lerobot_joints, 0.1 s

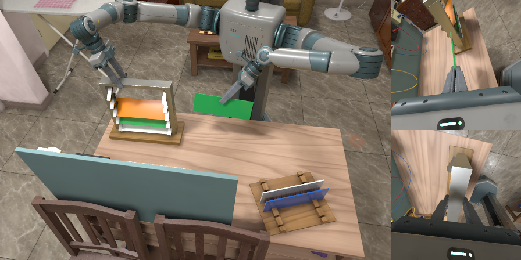R joints 115 40 -100 58 -56 104 -87, 680 -331 331, -11 33 -94, -94 -35 -1, 44. L joints 118 46 -103 139 -105 52 25, 513 66 243, 45 -49 -75, -89 -30 -33, 4. Torso joints 603. Base. Camera 1347 416 1110, -56 -33 -76, -47 88 -4
{"right_j1.pos": 115.2, "right_j2.pos": 39.9, "right_j3.pos": -100.5, "right_j4.pos": 58.4, "right_j5.pos": -55.7, "right_j6.pos": 104.0, "right_j7.pos": -86.6, "right_grip.pos": 34, "left_j1.pos": 118.1, "left_j2.pos": 46.0, "left_j3.pos": -103.3, "left_j4.pos": 138.5, "left_j5.pos": -105.3, "left_j6.pos": 52.1, "left_j7.pos": 25.1, "left_grip.pos": 3, "t1.pos": 602.9, "forward.pos": 0.0, "left.pos": 0.0, "turn_left.pos": 0.0}

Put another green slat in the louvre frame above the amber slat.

{"right_j1.pos": 114.8, "right_j2.pos": 40.2, "right_j3.pos": -100.8, "right_j4.pos": 59.3, "right_j5.pos": -56.0, "right_j6.pos": 103.4, "right_j7.pos": -86.2, "right_grip.pos": 26, "left_j1.pos": 119.0, "left_j2.pos": 35.3, "left_j3.pos": -100.5, "left_j4.pos": 139.2, "left_j5.pos": -111.8, "left_j6.pos": 55.8, "left_j7.pos": 34.9, "left_grip.pos": 0, "t1.pos": 602.6, "forward.pos": 0.0, "left.pos": -0.1, "turn_left.pos": 0.0}
